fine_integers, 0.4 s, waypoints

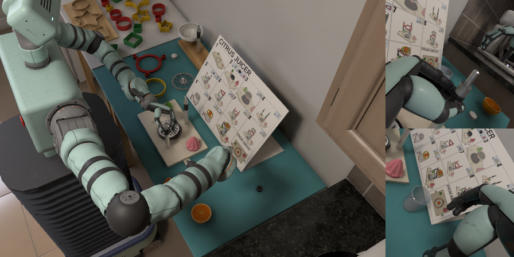R 392 -398 992, 0 1 -100, 76 65 0, 65, tips 12 0 104, 17 78 106, 4 78 105. L 323 -145 929, -37 -90 -22, -93 38 -1, 10, tips 12 -27 104, 16 -49 105, 3 -50 104. Base. Camera 33 -878 1999, 28 52 -81, 88 -48 -1
39214,-39830,99170,-13138,-28473,-82,6543,1249,9,10419,1729,7803,10553,373,7823,10512,32285,-14499,92864,10416,-15606,8397,964,1236,-2738,10366,1583,-4922,10477,285,-5003,10443,0,0,0

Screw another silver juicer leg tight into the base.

39221,-39746,99235,-13210,-28477,-61,6580,1270,-17,10366,1824,7713,10542,389,7891,10583,32735,-14103,92927,8003,-16579,6490,0,1533,-5518,9071,1665,-2966,9516,371,-3966,9959,-6,29,8
